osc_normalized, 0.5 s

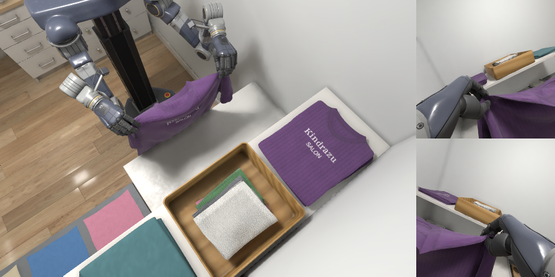R 554 -177 462, 48 37 -80, 85 6 53, 0, tips 13 56 117, 23 58 126, 3 60 127, -13 51 122, -28 52 109. L 557 202 461, 47 -38 -80, -85 6 -53, 0, tips 17 -47 121, 21 -59 126, 4 -55 124, -12 -52 122, -28 -54 110. Base. Camera 1018 -187 1286, -30 21 -93, 58 81 0

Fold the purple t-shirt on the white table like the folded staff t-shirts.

[0.185, 0.001, -0.060, 0.000, 0.000, 0.000, 1.00, 0.000, 0.000, 0.000, 0.000, 0.000, 0.000, 0.000, 0.000, 0.000, 0.000, 0.000, 0.000, 0.000, 0.000, 0.000, 0.181, 0.001, -0.065, 0.000, 0.000, 0.000, 1.00, 0.000, 0.000, 0.000, 0.000, 0.000, 0.000, 0.000, 0.000, 0.000, 0.000, 0.000, 0.000, 0.000, 0.000, 0.000, 0.000, 0.000, 0.000]
